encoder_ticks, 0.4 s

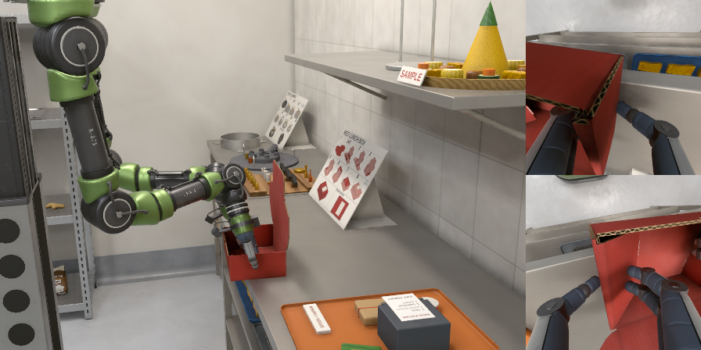R joints -26 2 95 -29 -99 -57, 491 -69 918, 27 22 -94, 6 97 24, 34, tips 0 -26 146, 12 27 148, -12 23 147. L joints -15 -3 92 -31 -78 -70, 509 139 879, 32 -25 -91, 13 97 -22, 4, tips 0 11 143, 12 -10 143, -12 -11 145. Torso joints 773. Base. Camera 195 -1541 1571, 21 94 -27, 97 -23 -3
1753,2070,3127,1714,925,1394,34,0,-26,146,12,27,148,-12,23,147,1878,2015,3100,1700,1163,1257,4,0,11,143,12,-10,143,-12,-11,145,773,0,0,2048

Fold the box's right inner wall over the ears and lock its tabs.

1711,2102,3041,1641,904,1433,17,0,-22,146,12,21,146,-12,23,147,1881,2015,3089,1703,1170,1258,0,0,0,139,12,4,138,-12,5,137,773,0,0,2048
